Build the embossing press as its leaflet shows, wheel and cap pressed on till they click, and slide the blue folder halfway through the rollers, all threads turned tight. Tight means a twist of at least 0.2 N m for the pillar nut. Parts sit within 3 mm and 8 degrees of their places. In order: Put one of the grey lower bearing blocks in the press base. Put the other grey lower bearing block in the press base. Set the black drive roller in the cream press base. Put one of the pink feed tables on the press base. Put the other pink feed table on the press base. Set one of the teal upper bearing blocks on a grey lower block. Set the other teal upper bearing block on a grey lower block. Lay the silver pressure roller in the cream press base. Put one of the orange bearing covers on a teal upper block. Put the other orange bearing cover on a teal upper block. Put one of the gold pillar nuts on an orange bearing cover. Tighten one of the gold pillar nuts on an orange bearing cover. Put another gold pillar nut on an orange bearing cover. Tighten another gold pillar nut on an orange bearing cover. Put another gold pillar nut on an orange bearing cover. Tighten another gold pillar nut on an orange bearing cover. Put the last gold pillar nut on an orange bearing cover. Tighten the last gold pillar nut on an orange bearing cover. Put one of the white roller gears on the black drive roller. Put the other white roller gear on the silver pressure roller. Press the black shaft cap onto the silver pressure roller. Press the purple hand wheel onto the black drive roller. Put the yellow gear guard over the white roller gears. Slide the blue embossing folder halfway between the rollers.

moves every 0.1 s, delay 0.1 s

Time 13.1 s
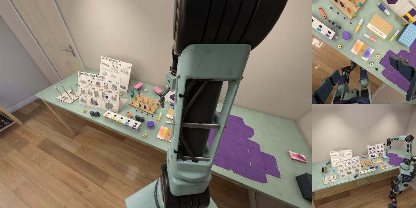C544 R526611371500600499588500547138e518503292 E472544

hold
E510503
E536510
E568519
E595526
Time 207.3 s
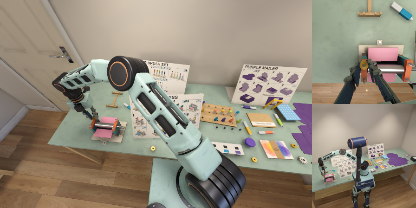C553 R404655342500600499599500511023e482553317 E506553

hold
hold
hold
hold
R500500500500499500511
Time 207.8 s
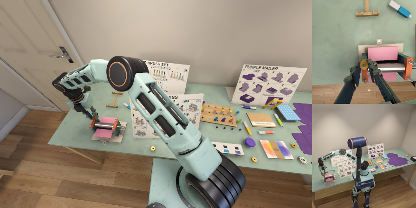C553 R404655342500600499599500511023e482553317 E506553

hold
hold
hold
hold
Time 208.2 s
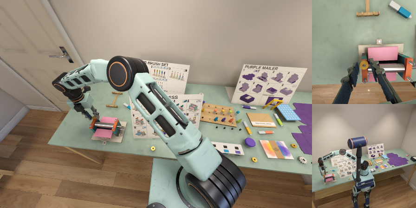C553 R404655342500600499599500512034e482553317 E506553

hold
R500488500500500500507
R500475500
R502458500
R505447500500501500500
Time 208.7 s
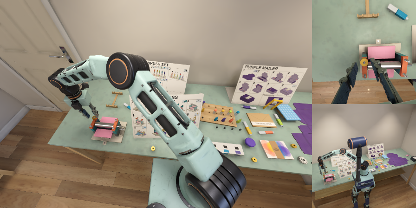C553 R404645342500600499599500512041e484548316 E506553

R512440501500503500500
R521439502500505500500e523467494
R534447504499509499500e533465495
R547457506499512499500e540462493
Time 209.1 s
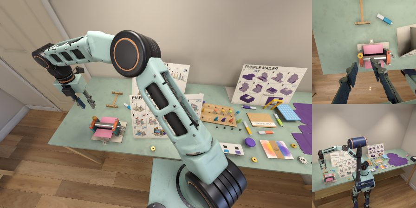C553 R411622342499600500600501506041e491537313 E506553

R557472506499514499500e545463490
R564484506499516499500e548465486
R566494506499516499500e545469483
R567499507499517499500e541473481
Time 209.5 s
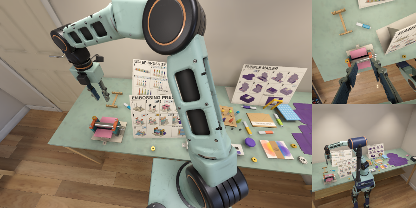C553 R436611345499600500599501484041e510520308 E506553

R567501507499517499500e537476478
R568500507500517499500e533479475
R567500507500517499500
R566500507499516499500
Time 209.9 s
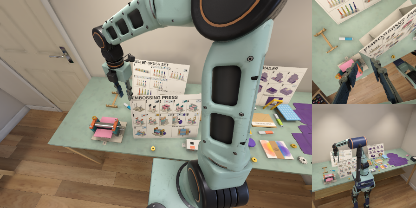C553 R465611348499600500591501460041e527509298 E506553

R566500507499516499500
R566500507500516499500
R566500506500516499500
R566500506500517499500
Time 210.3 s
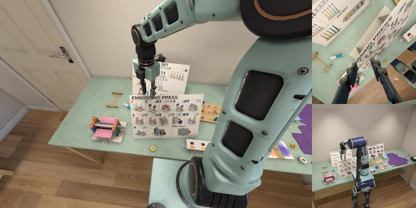C553 R494611351499600500579501438041e536503286 E506553

R567500507499517499500
R567500507499516499500
R566500506500516499500
R567500504500517499500
